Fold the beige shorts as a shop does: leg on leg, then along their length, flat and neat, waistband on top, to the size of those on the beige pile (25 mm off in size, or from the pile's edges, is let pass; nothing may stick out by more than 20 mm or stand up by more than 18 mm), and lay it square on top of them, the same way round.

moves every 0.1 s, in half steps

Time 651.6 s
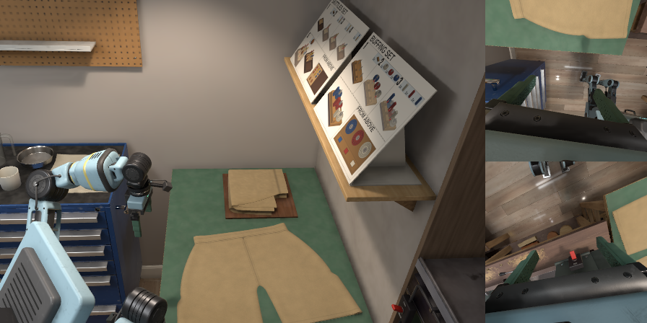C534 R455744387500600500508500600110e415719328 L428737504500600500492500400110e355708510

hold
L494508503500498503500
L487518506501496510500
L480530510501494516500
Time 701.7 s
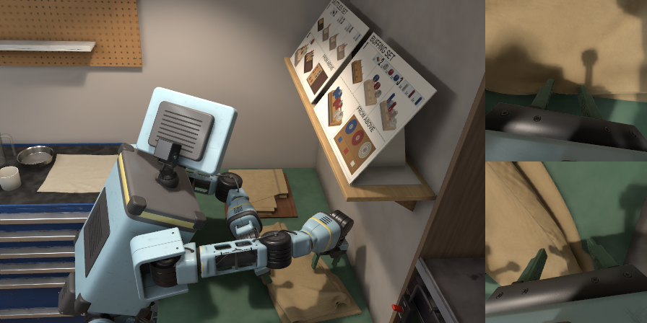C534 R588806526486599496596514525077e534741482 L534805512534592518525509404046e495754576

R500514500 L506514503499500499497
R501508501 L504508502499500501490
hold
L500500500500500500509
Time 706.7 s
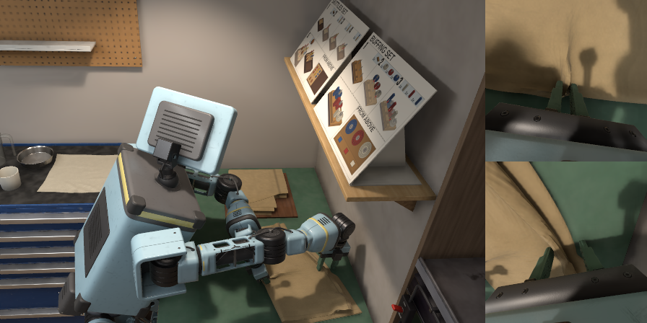C534 R590810527487599496596514524049e531746491 L534810512535592517524508403014e495756576

R499504499501500501496 L501502501501500501493
R496504498 L501502501501500501493
R494504497500500500496
R493504498
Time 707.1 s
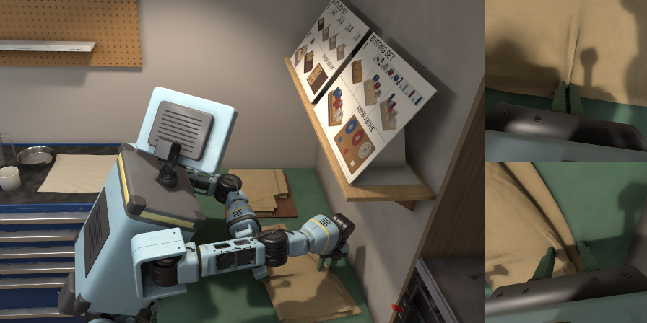C534 R590810527487599497596513525042e532745488 L534810512535592517524509403005e495756576

R493504498499500501495
R493504498
R493504498500498500494
R492504497
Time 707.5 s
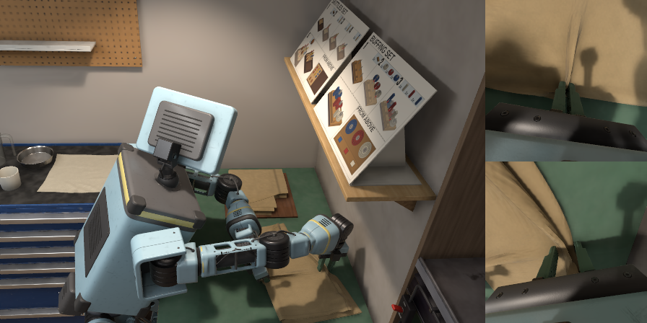C534 R589810526488599497596513525032e533743485 L534810512535592517524509403005e495756576

R493504498500500503496
R494504497
R493504498499500501495
R493504498
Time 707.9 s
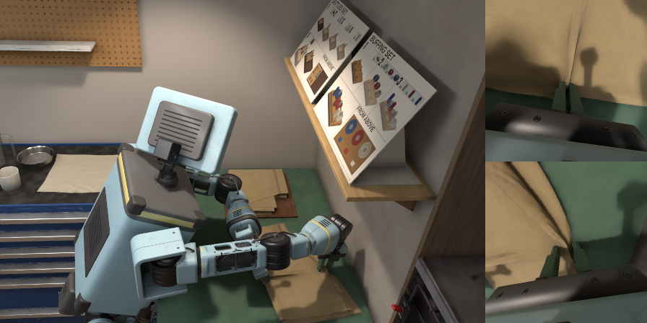C534 R588810526487599496596513525025e534743483 L534810512535592517524509403005e495756576

R493504498500500500495
R493504498
R493504498500500503494
R493504498
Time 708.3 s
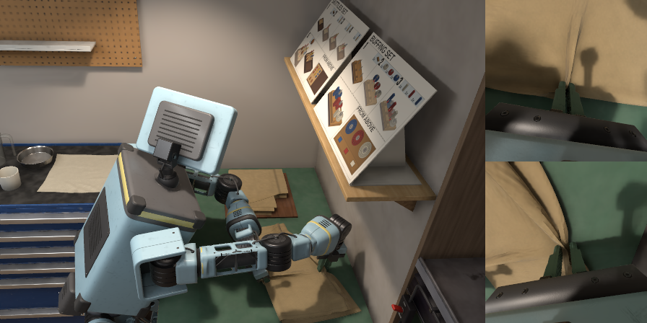C534 R587810526487599496596514525016e534742481 L534810512535592517524509403005e495756576

R493504498500500500492
R492504500500500500492
R494504500
R496504498500500500495 L501504501
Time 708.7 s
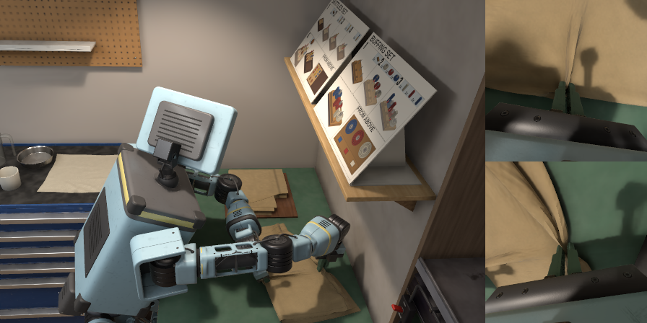C534 R586810525487599496596513525004e535741479 L534810512535592517524509403005e495756576

R497504500
hold
hold
R497496500 L500496503497500500500
R497488500501500501500 L499486501
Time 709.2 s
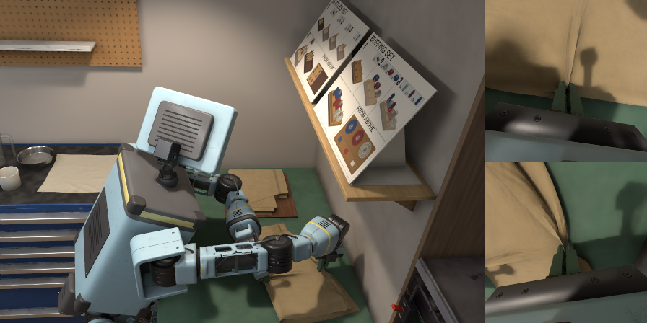C534 R585810525487599496596513525004e535741478 L534809512535592516524508403005e495756577

R499476501 L499476501494502500500
R500468503 L496470501492502500500
R500462503501502499500 L496464504489502499500
R500460503503504500500 L496458504489502499500
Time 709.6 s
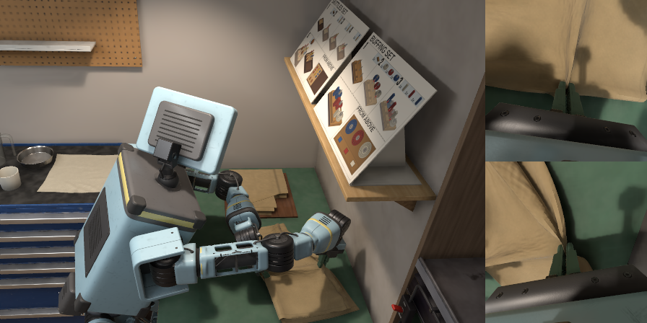C534 R585804526487599497596513525004e535737476 L534803513535593510523502403005e495754581

R499456501503504500500 L494456503489504499500
R499454501501502499500 L494456503489504499500
R500454503501502499500 L494456503489504499500e502482526
R500458503503502500500 L494456503489502499500e502482523
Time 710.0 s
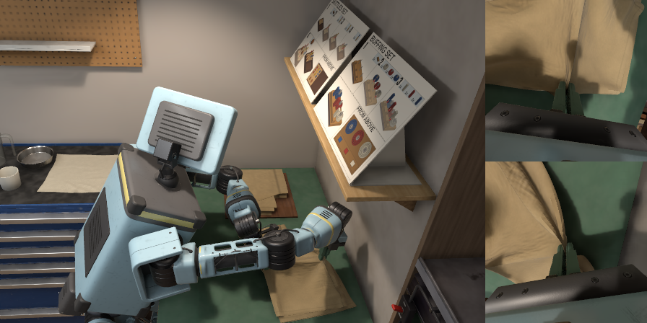C534 R585794526487599499597513523004e535732474 L533794513536593501520494402005e496751587

R500462500501502499500 L494462503489502499500e500488521
R500466500501502499500 L496468501492502500500
R501472501 L496472501494502500500
R501480501501502499500 L496480501494502500500
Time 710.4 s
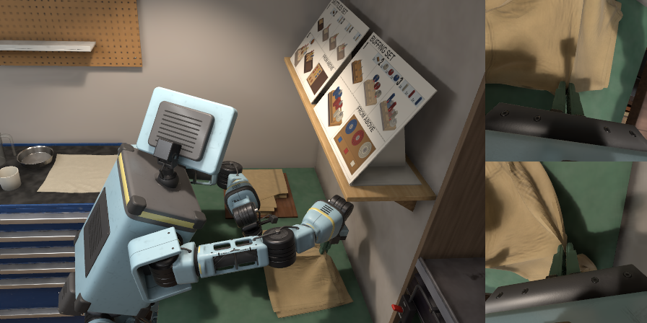C534 R584787526487599500597512522004e535729473 L532786514537593495519487403005e496749590

L497490500
R503496500501500499500
hold
hold
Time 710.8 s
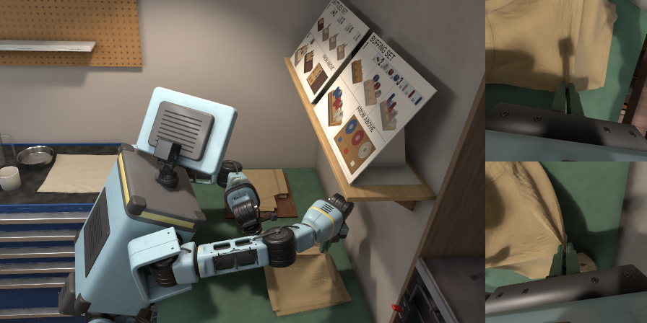C534 R584785526488599501597512522004e535728473 L532785514537592493519485403005e496749591

hold
hold
R503492503 L497492500
R501482504 L497482503499502501500
R500474506501502499500 L497476506499504501500
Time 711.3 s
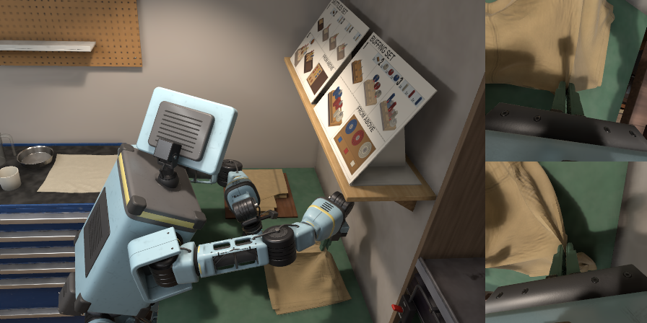C534 R584783527488599501597512521004e535727473 L532782515537593492518485403005e496748592

R501472507503504500500 L498472510501504501500
R503468506503504500500 L498466513501504501500
R501462507503504500500 L496464517501506501500
R501458510503504500500e492476512 L495460521503506500500
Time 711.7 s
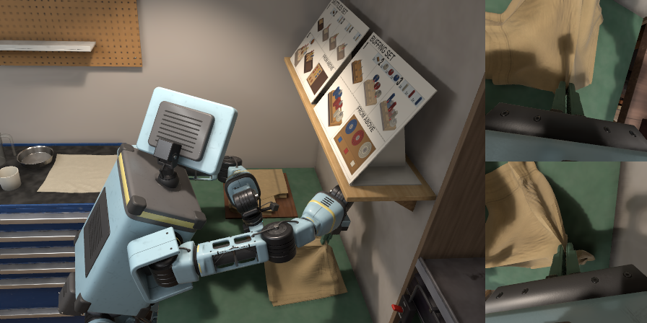C534 R584775528487599504597512519004e534724474 L531775518536593492514486402005e496745594

R501456513503506500500 L495456524503506500500
R501452513506508500500 L497454527503508500500
R501450513506510500500 L497452530503510500500e494468527
R499448514504510502500 L496452534504510499500e493458528
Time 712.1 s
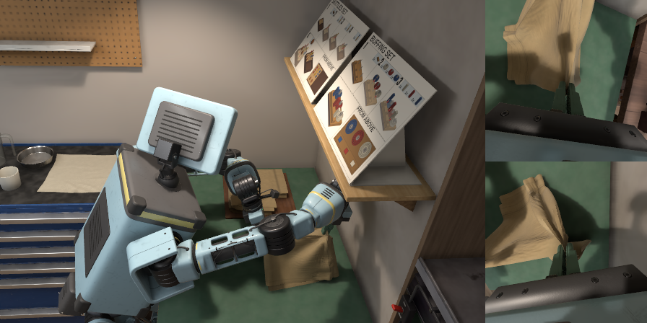C534 R584765531486599508598512513004e533719477 L531764524537593491507487401005e495739598

R499448517506510503500 L495452537504510499500e488446538
R498450518506512503500 L494450541506512500500e487450536
R498450518507514502500 L495450542507514499500e485464538
R498452518508516503500 L495452545509514498500e484466536
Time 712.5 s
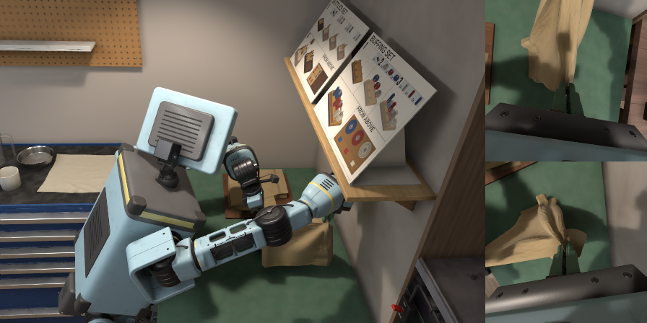C534 R583754535485598514599514505004e531716482 L530754533537592491498492400005e492729606

R496452520510516505500 L495454551509514498500
R495452521510516505500 L495454551507514496500e474456543
R495458521508518506500 L495458551509514495500e474458540
R495462518508518506500 L495460551510514496500e475472538
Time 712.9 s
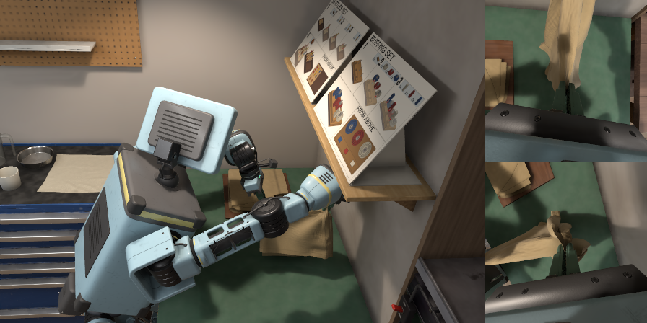C534 R582745539483596522598519493004e528713488 L529744544540592493487498401005e487721615

R493466520510518505500 L496466549510514496500e479482533
R494468517510516505500 L498468545510512496500e474474534
R494470514510514505500 L498472540509512498500e472466531
R494474514508512503500 L498476534509510498500e478474523
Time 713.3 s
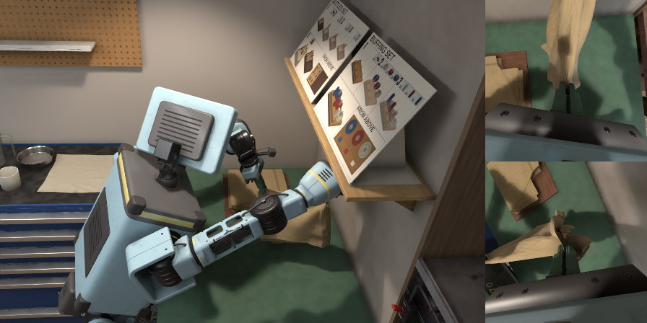C534 R581738543483594531596523484004e527711490 L528737553541591495477505403005e482715623

R495480510507510502500 L500480530506508497500e484486518
R497490506504506502500 L499488517504504499500
R500496500
hold
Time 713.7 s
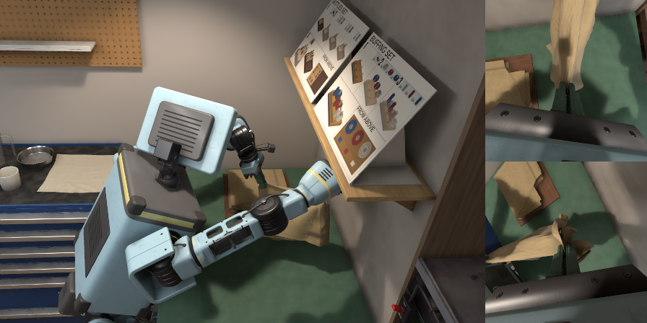C534 R580736544483593534595524481004e527710487 L528735556542591496474507404005e480713625

L500500500
hold
hold
hold
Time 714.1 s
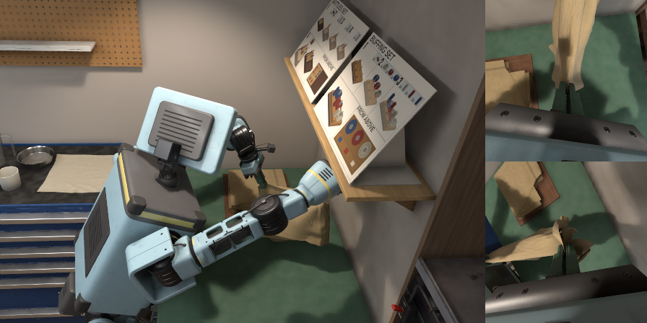C534 R580736544483593534595524481004e527710487 L528735556542591496475508404005e480713625

hold
hold
hold
hold
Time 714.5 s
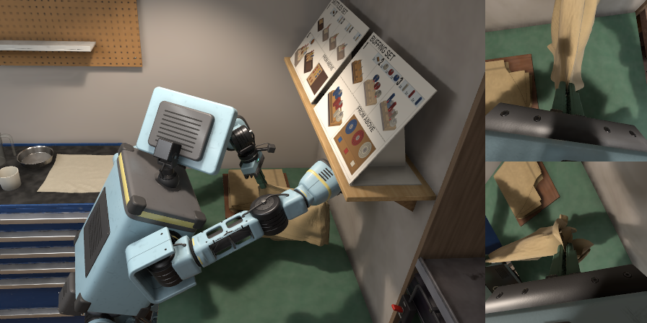C534 R580736544483593534595524481004e527710487 L528735556542591496475508404005e480713625

hold
hold
hold
hold
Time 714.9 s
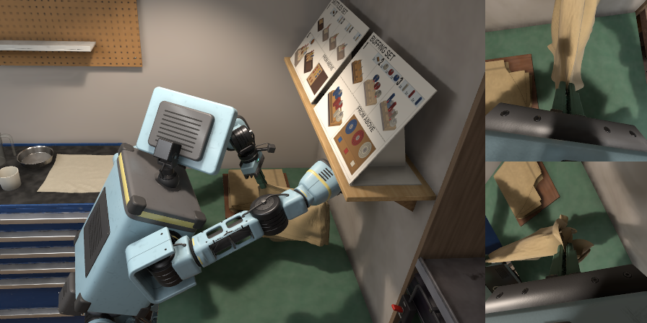C534 R580736544483593534595524481004e527710487 L528735556542591496475507404005e480713625

hold
hold
hold
hold
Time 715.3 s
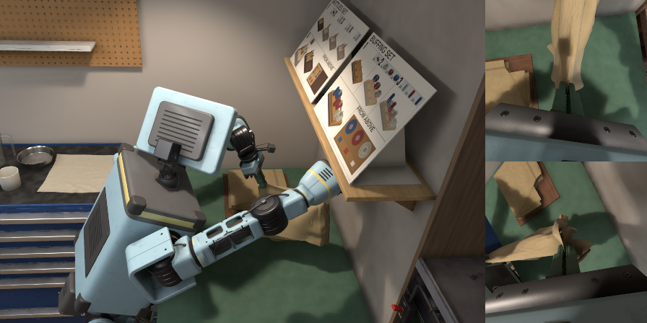C534 R580736544483593534595524481004e527710487 L528735556542591496475508404005e480713625

hold
hold
hold
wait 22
B499499506
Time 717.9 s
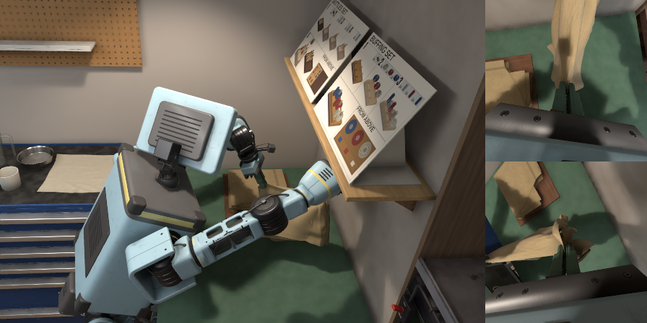C534 R580736544483593534595524481004e527710487 L528736556542591496475507404005e480713625

B498498521
B497496538
B497495547
B497496543
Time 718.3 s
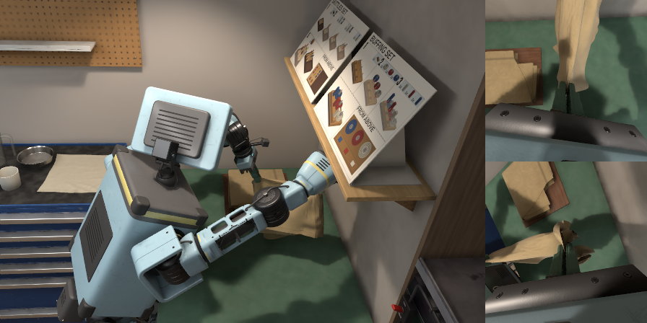C534 R575736560479593531597524492004e529710497 L522735567542591501486507401005e469713629

B498497529
hold
hold
hold
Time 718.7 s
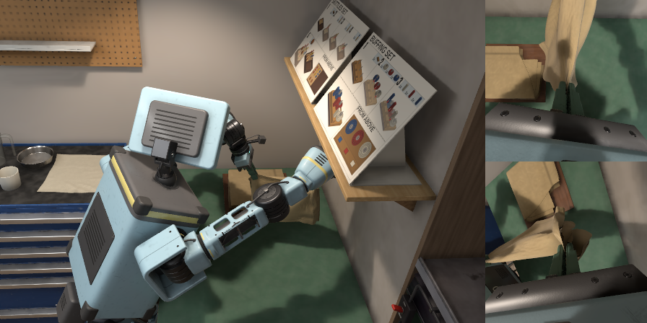C534 R574736565478593531597524495004e529710501 L521736570542591502489507401005e462713630

hold
hold
hold
hold
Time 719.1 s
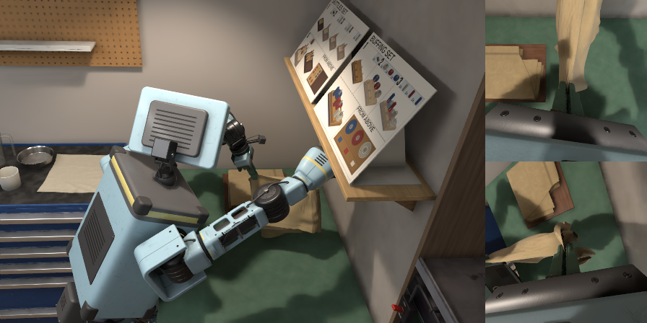C534 R574736565478593531597524495004e529710501 L521735570542591502489507401005e463713630

hold
hold
hold
hold
